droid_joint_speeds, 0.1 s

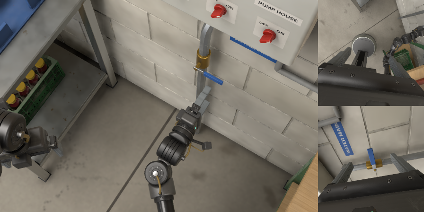R joints 6 11 2 98 44 -18 88, 569 -540 800, 71 -71 -1, -1 0 -100, 110. L joints 160 -10 -121 91 -32 66 -150, 380 -71 1169, 0 0 -100, 0 -100 0, 110. Torso joints 635. Camera 46 -340 2183, 36 -3 -93, -21 -98 -5

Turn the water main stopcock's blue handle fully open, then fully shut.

[-0.16, -0.08, -0.09, 0.25, 0.14, 0.01, -0.14, 0.00, 0.01, 0.01, 0.01, 0.01, 0.00, 0.00, 0.00, 0.00, -0.002]
